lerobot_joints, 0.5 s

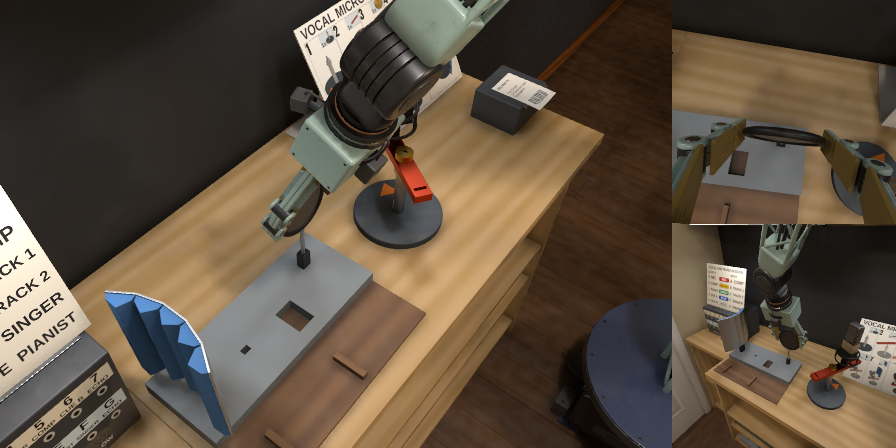R joints -30 45 95 -40 30 84, 879 366 1002, 39 -14 -91, -36 -93 -1, 114. Torso joints 179. Base. Camera 639 995 1711, 19 -64 -75, -96 -29 0
{"j1.pos": -30.0, "j2.pos": 44.7, "j3.pos": 94.8, "j4.pos": -39.6, "j5.pos": 30.2, "j6.pos": 83.8, "grip.pos": 65, "t1.pos": 179.2, "forward.pos": 0.0, "left.pos": 0.0, "turn_left.pos": 0.0}

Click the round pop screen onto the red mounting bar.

{"j1.pos": -30.0, "j2.pos": 44.1, "j3.pos": 94.7, "j4.pos": -38.8, "j5.pos": 30.7, "j6.pos": 83.0, "grip.pos": 58, "t1.pos": 179.2, "forward.pos": 0.1, "left.pos": 0.0, "turn_left.pos": 0.0}
